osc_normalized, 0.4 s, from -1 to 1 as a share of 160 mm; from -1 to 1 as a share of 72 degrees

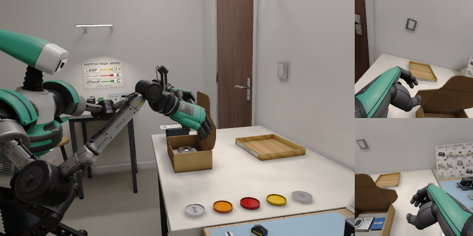R 660 -193 202, 11 65 -75, 98 -18 -2, 26, tips 15 26 124, 21 67 126, 4 67 126, -12 68 122, -27 70 110. L 689 256 201, 30 -76 -58, -93 -37 0, 26, tips 15 -26 124, 24 -68 126, 6 -67 125, -10 -40 66, -21 -39 59. Base. Camera 585 -970 407, 3 98 -21, 100 -4 -4

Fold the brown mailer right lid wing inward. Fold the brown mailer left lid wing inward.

[0.389, 0.337, 0.011, 0.152, -0.038, 0.033, 0.45, 0.000, 0.000, 0.000, 0.000, 0.000, 0.000, 0.000, 0.000, 0.000, 0.000, 0.000, 0.000, 0.000, 0.000, 0.000, 0.001, -0.001, -0.002, 0.000, 0.000, 0.000, 0.45, 0.000, 0.000, 0.000, 0.000, 0.000, 0.000, 0.000, 0.000, 0.000, 0.000, 0.000, 0.000, 0.000, 0.000, 0.000, 0.000, 0.000, 0.000]
